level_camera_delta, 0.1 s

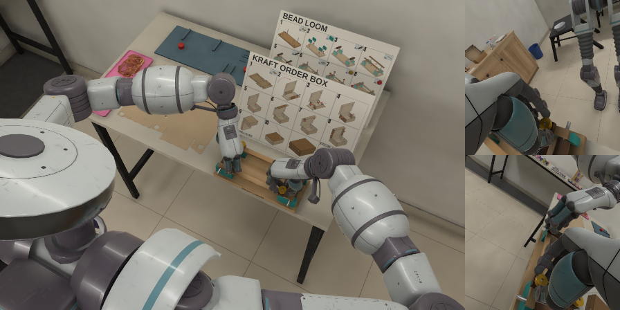R 103 1168 601, -1 100 0, -84 -1 54, 18, tips 20 40 153, 35 78 155, 9 78 154. L -61 1168 700, 0 100 0, -29 0 96, 15, tips 24 -40 153, 35 -82 155, 9 -70 151. Base. Camera 2068, -4 85 53, 100 5 0

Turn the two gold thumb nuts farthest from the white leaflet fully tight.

R500500500500484499507t500496500i499504500m500505500 L500500500500485500510t498506500i499496499m500491501 B500500500
